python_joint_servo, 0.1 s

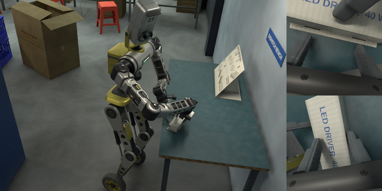R joints 69 26 -91 88 -83 68 -28, 393 -18 53, -27 36 -89, 95 -5 -31, 46. L joints 18 10 -71 116 -8 -100 67, 321 -15 25, 51 -2 -86, -4 -100 0, 76. Torso joints 445. Base. Camera 756 -1457 1257, -33 74 -58, 90 44 5
right.servo_j([1.209, 0.458, -1.595, 1.532, -1.444, 1.195, -0.484])
right.gripper.move(0.046)
left.servo_j([0.319, 0.182, -1.232, 2.022, -0.140, -1.753, 1.168])
left.gripper.move(0.076)
torso.move(0.445)
base.move(0.000, 0.000, 0.000)

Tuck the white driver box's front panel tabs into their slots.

right.servo_j([1.222, 0.464, -1.587, 1.546, -1.434, 1.208, -0.472])
left.servo_j([0.310, 0.180, -1.243, 2.036, -0.156, -1.767, 1.175])
